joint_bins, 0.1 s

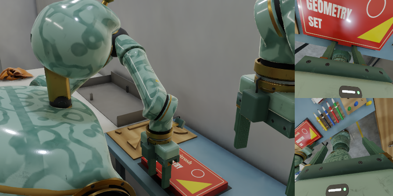R joints 158 60 -97 120 -101 142 -152, 347 -266 1133, 0 0 -100, -30 -95 0, 110. L joints 134 15 -111 124 129 -76 122, 368 31 900, 1 1 -100, 0 -100 -1, 52. Torso joints 205. Base. Camera 17 -452 1369, 51 78 -37, 84 -55 0

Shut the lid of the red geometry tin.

128 128 128 128 128 128 128 255 130 128 129 128 132 127 127 185 128 128 128 128
